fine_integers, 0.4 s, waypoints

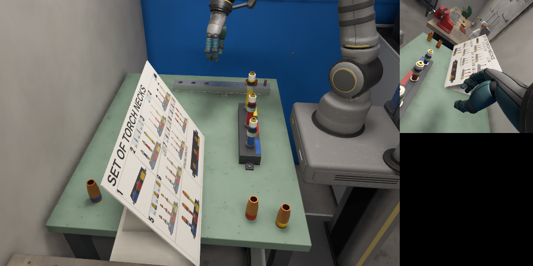R 428 -83 232, -5 0 -100, 40 92 -2, 28, tips 13 19 105, 21 59 106, 5 59 106. Base. Camera 402 747 627, 7 -76 -64, -100 -9 0
42830,-8310,23230,-6353,-30300,90,2794,1281,1866,10484,2056,5917,10572,528,5923,10554,0,0,0

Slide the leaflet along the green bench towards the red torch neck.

47922,-4201,21793,-12653,-24364,-1449,2802,1294,1843,10486,2053,5924,10570,524,5906,10550,17,0,0
